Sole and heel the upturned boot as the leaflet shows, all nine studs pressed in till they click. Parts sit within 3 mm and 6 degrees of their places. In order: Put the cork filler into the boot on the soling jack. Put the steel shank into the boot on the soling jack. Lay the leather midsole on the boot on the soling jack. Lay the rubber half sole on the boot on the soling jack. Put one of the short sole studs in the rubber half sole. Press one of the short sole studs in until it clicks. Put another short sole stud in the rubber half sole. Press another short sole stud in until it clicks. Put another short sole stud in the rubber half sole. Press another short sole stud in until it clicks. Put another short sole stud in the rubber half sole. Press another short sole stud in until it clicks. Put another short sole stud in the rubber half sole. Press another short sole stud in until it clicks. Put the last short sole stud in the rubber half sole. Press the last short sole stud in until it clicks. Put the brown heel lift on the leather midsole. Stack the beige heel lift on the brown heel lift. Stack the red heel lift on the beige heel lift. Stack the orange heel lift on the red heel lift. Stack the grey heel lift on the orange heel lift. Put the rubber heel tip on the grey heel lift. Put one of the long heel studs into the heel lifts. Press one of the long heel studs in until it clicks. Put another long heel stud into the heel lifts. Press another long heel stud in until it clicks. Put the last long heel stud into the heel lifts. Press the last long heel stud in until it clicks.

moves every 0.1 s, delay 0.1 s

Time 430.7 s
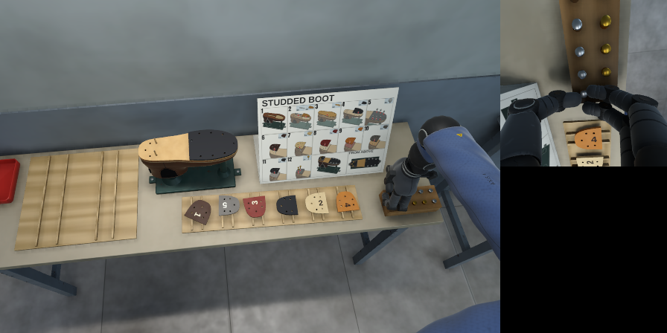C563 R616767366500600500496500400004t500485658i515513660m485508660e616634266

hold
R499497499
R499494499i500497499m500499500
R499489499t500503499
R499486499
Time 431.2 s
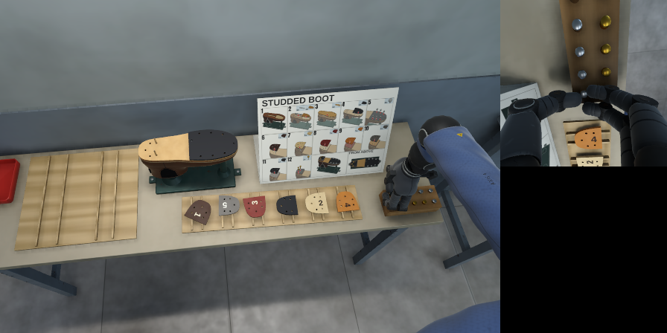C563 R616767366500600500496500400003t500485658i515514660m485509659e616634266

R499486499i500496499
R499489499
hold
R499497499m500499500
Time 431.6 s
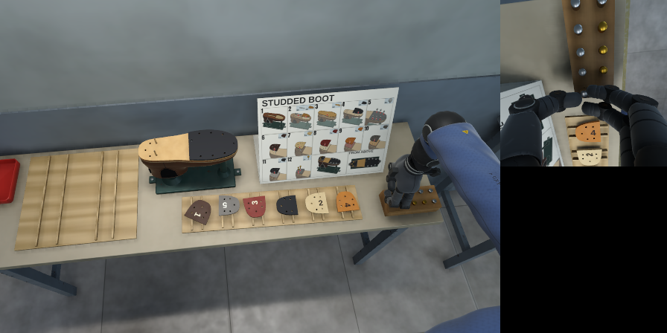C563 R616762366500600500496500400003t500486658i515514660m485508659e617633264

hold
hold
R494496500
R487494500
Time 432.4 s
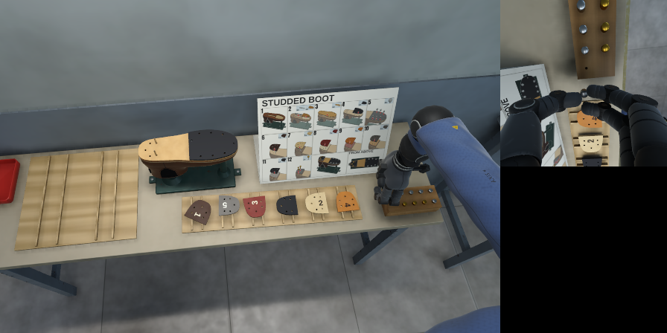C563 R602757367500600501496501400002t500486659i515514661m485507659e617632265

R446480505e494492517
R447480505
R446479505
R447480504i500495498
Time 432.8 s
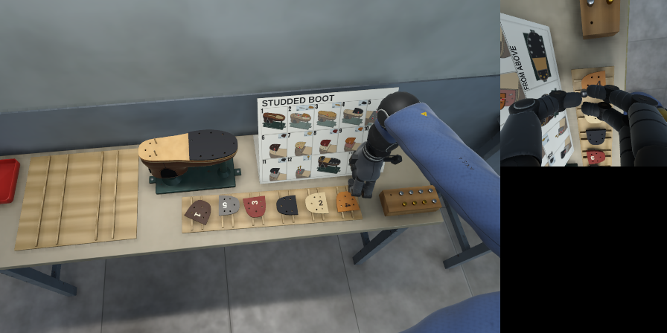C563 R583750369501600500495500400002t500486659i515513661m485507659e615630270

R446480505
R447480504e489491523
R446480505e487490526
R446479505e487491525
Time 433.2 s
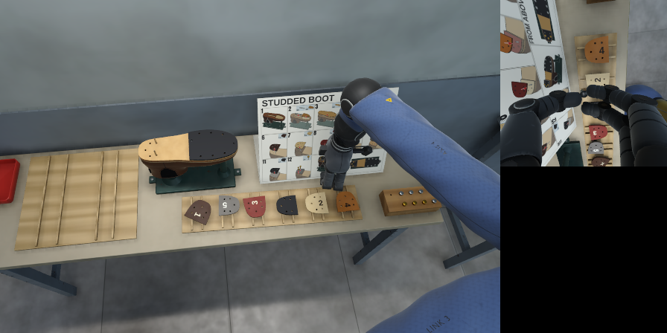C563 R561742371501600500495500400002t500486659i515513661m485507659e611627278

R446480504e484491528
R446480505e483486528
R447479505e480480530
R446480505e478478530
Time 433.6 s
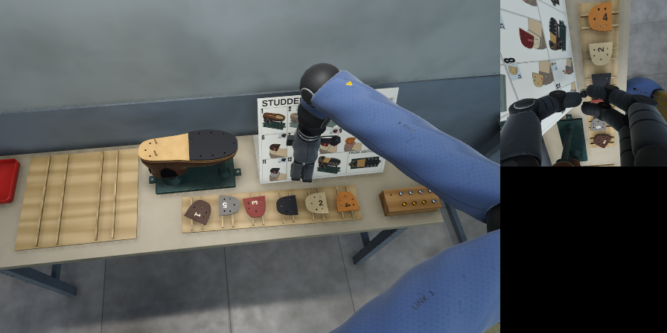C563 R538734373501600500495500400002t500486659i515513661m485507659e604622290

R447480505500500501500e475474530
R447480504e473477530
R447479504e473481529
R447480504
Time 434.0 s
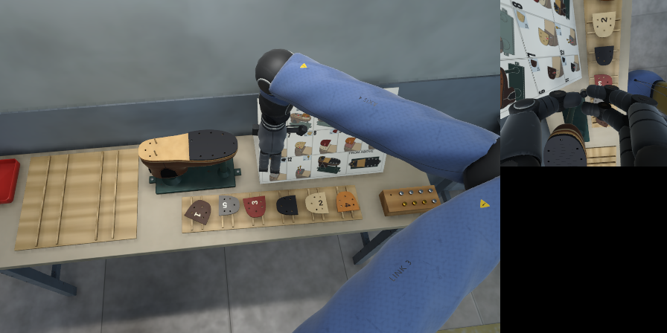C563 R516726375501600500495500400002t500486659i515513661m485507659e593611303

R446480505e469482529
R447482505e464475529
R453488504e469481524
R462496502e476494520
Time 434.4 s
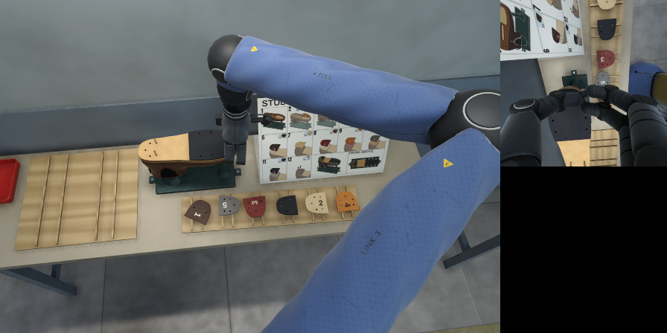C563 R494719378501600500495500400002t500486659i515513661m485507659e579602316

R478505501
R491508500
R498506499
hold
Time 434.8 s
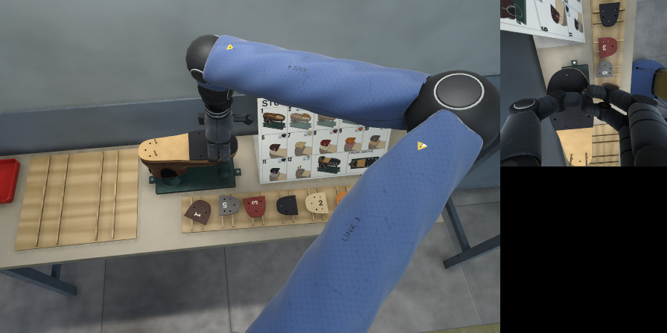C563 R486722378500600500495500400002t500486659i515513661m485507659e572600322

hold
hold
R498501499
R498505498
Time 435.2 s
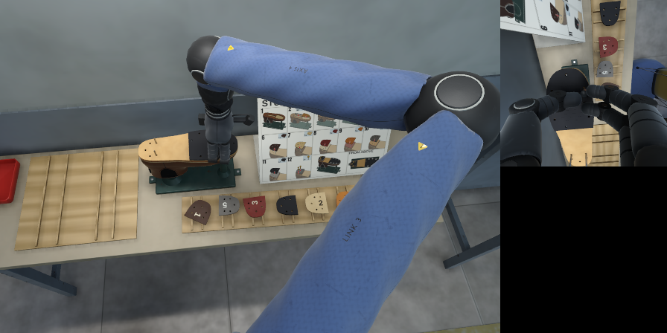C563 R486722378500600500495500400002t500486659i515513661m485507659e572601322

R498507498
R499507499
R499507499
R499506498
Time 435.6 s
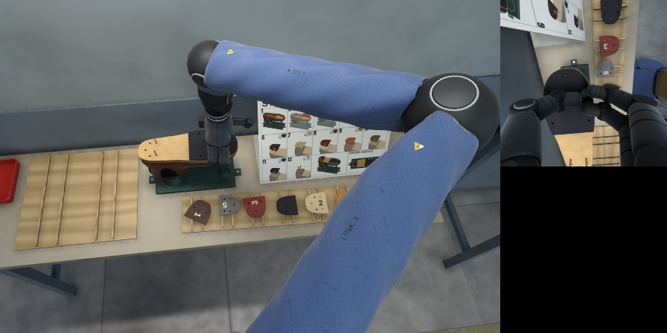C563 R486725378500600500495500400002t500486659i515513661m485507659e571603323

R499503498
R499500499t500503499i500494497
hold
hold
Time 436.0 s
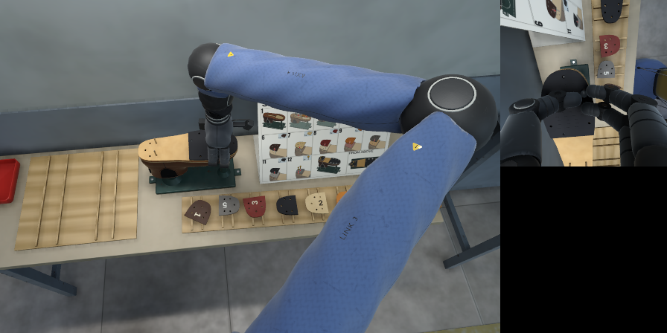C563 R485727378500600500495500400002t500486659i515513661m485507659e571604323

R499499499t500501499i500497498
R499498499t500500499i500499500
R499495499t500498500i500502500m500502500
R499492499t500497500i500503500m500503500
R498490501t500495500i500505500m500505500
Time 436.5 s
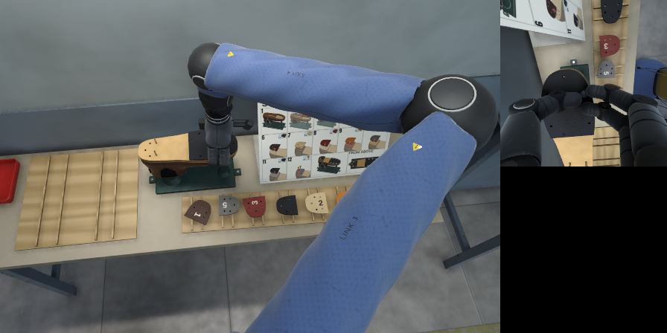C563 R485726378500600500495500400003t500485658i515514661m485507659e571603323

R497491503m500508500
R496495507t500498500i500502500m500507501
R495498509m500506501
R496501508
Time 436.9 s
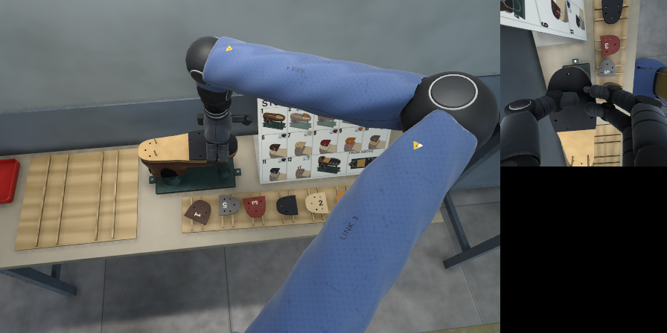C563 R485723380500600500495500400013t500481658i515518661m485514659e570602323

R497503504e496500503
R499506500
R499507499
R499510499
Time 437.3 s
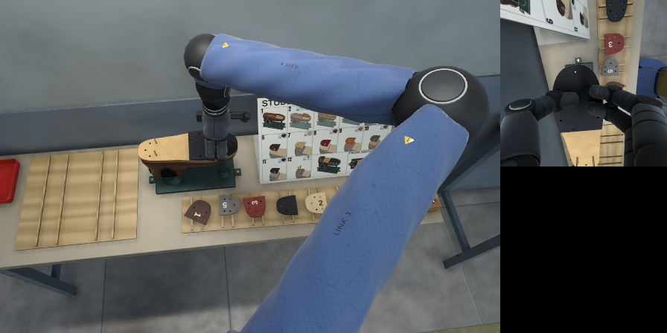C563 R484725383500600500495500400015t500481659i515518660m485517660e568602325

R500513500
hold
R500510501i500501506
hold
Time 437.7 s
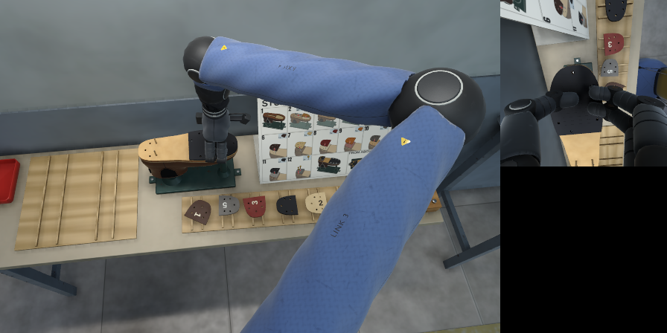C563 R484726382501600499495499400014t500481659i515517655m485517660e567603326

Ri500500507
R500508501t500498500i500504509m500503500
R501504501i500504510
R504500500i500505510
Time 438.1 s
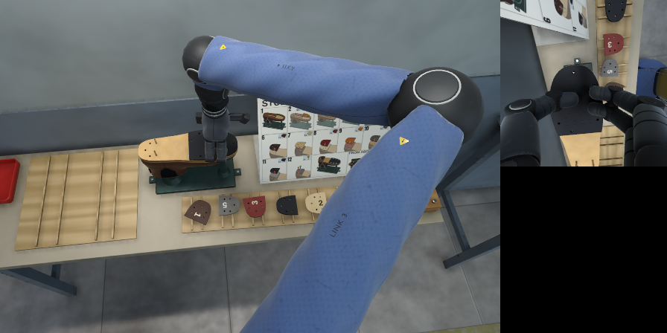C563 R484726382501600499495499400016t500480659i515518656m485518660e567603326

R516499498501502501500i500505509
R532500495501505501500i500505508
R546506492501507501500e535509473
R553509491501508500500i500500499e537511470
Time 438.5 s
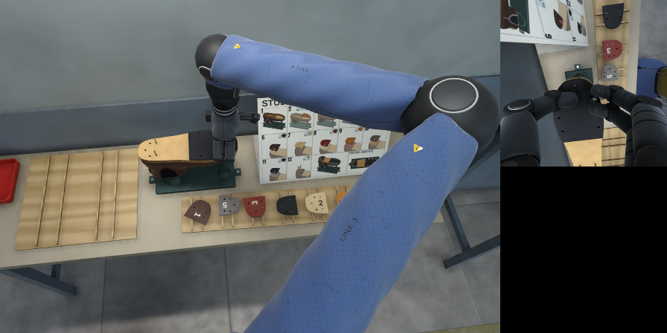C563 R492725382500600499490499400020t500479659i515522666m485519658e572603322

R555513491501508500500i500497494m500502503e536513469
R553511492501508500500e532513470
R552510492500509499500
R552510493500509499500
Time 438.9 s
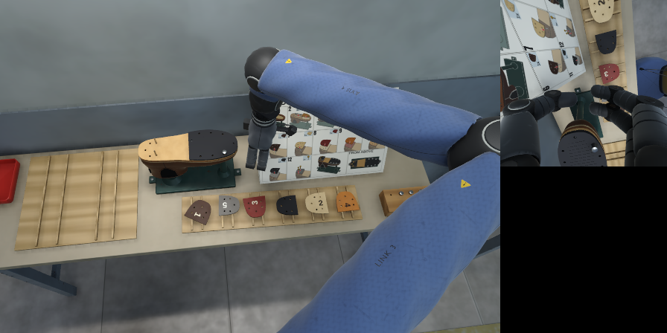C563 R515731379499600500479500402019t500478659i515520661m485520660e587608309

R552511493500509499500
R554511493501509499500e524513471
R553511492501508499500e522511471
R553511493500508500500e521512471
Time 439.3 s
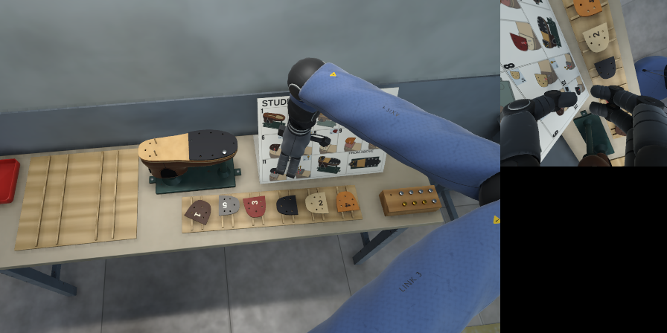C563 R538736377500600500466500406019t500478659i515520660m485520660e598613297

R552511493500509500500e517513475
R553511493500509499500e515512477
R552511492500508499500e515512476
R553511492500509499500e513512478
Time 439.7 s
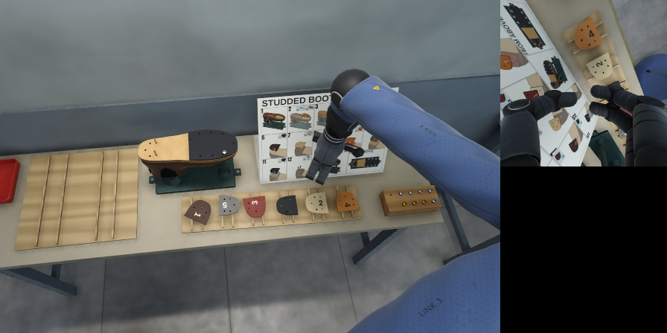C563 R561741375499600500454499411019t500478659i515520660m485520660e607618285

R553511493501509499500e511511480
R552510493501509499500e510510481
R552510492500509499500
R553511492500508499500e507515486
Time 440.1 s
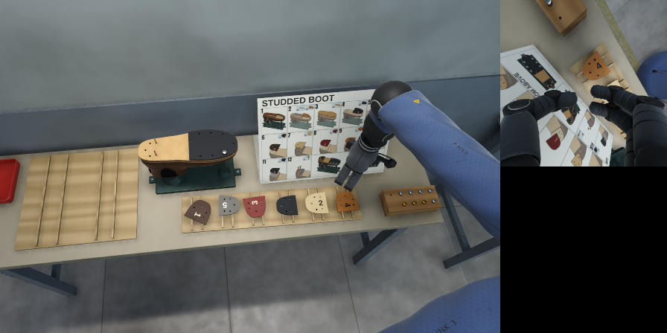C563 R584747372499600500443499418019t500478659i515520660m485520660e612622275

R553511493500508499500e506514488
R553511492500509499500
R552510494501509499500
R550512493501508499500
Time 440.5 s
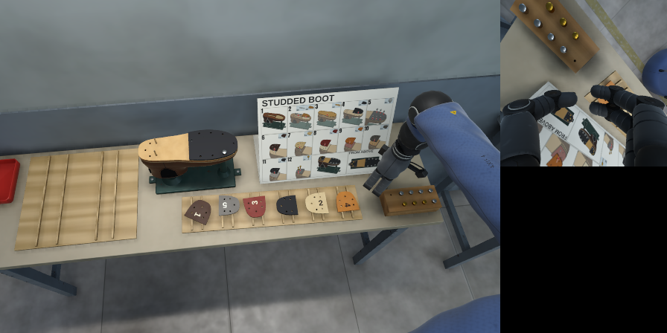C563 R607752370499600499433499426019t500478659i515520660m485520660e615627268

R543515493501507499500
R532518495500505498500
R518516497500503498500e498510508
R506511499e498508507
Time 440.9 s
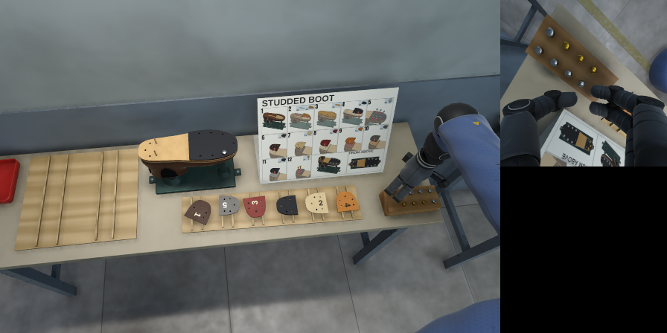C563 R624760368500600499427499432019t500478659i515520660m485520660e616630267

R500505498
R498500499
hold
hold
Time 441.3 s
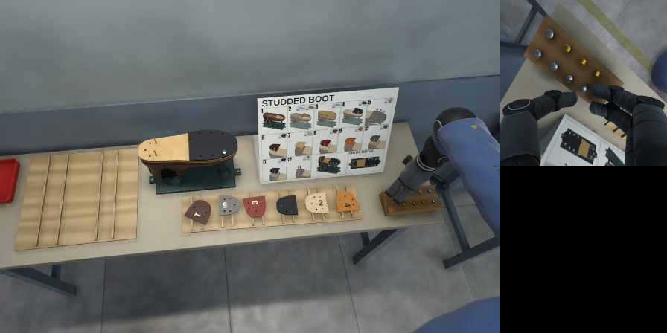C563 R624762368500600500426500432019t500478659i515520660m485520660e616632267

R499503499
R499508499501500501500
R499511499
R500510498
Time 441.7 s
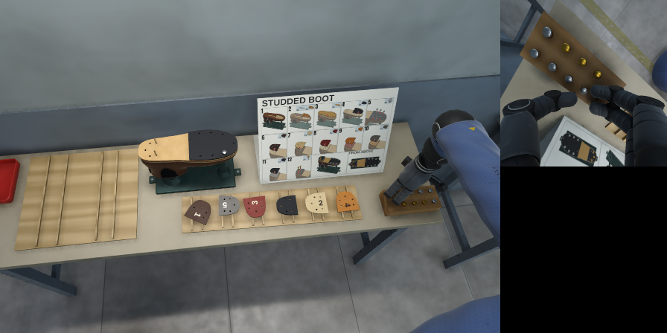C563 R624765368500600500426500432019t500478659i515520660m485520660e616633268

R499505499
hold
hold
Rt500505500i500495500m500495500
hold
